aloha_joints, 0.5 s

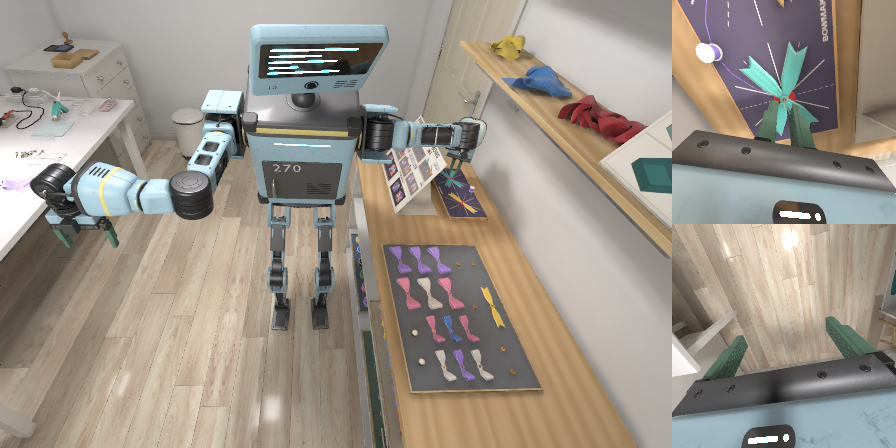R joints 108 -2 85 98 91 95 84, 376 -580 227, 0 0 -100, 0 100 0, 110. L joints 130 96 95 61 -101 -68 -4, -262 726 75, 0 0 -100, -49 -87 0, 17. Torso joints 459. Base. Camera 1056 5 969, -72 10 -69, 6 100 8
[2.265, 1.673, 1.650, 1.069, -1.756, -1.186, -0.076, 0.16, 1.885, -0.030, 1.486, 1.710, 1.593, 1.656, 1.464, 1.00, 0.459, 0.000, 0.000, 0.000]

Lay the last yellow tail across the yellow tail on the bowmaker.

[2.254, 1.388, 1.659, 1.370, -1.728, -1.181, -0.042, 0.28, 1.885, -0.029, 1.486, 1.710, 1.593, 1.656, 1.463, 1.00, 0.459, 0.000, 0.000, 0.000]
